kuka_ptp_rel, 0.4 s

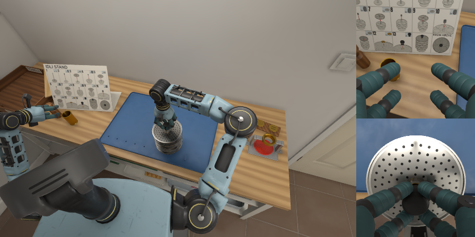R joints 117 32 -105 100 112 -86 167, 448 -92 222, 0 0 -100, -21 -98 0, 4, tips 19 -10 130, 19 10 130, -19 11 131, -19 -10 131. L joints 8 47 37 120 57 -93 91, 481 470 272, 76 0 -64, 0 -100 0, 34, tips 19 25 131, 19 -25 131, -19 -26 131, -19 26 131. Torso joints 680. Base. Camera -13 -201 892, 60 6 -80, 6 -100 -4

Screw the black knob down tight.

R: PTP_REL {A1 -0.02, A2 -0.01, A3 0.05, A4 0.02, A5 -0.02, A6 -0.03, A7 0.05}
R: GRIP(14.1)
R: SET_thumb({thumb_x -0.2, thumb_y -6.4, thumb_z -0.5})
R: SET_index({index_x 0.0, index_y 5.9, index_z -0.1})
R: SET_middle({middle_x 0.0, middle_y 6.1, middle_z -0.1})
R: SET_ring({ring_x 0.0, ring_y -6.4, ring_z 0.1})
L: PTP_REL {A1 -0.02, A2 -0.02, A3 0.06, A4 0.00, A5 0.02, A6 -0.01, A7 -0.04}
L: GRIP(34.1)
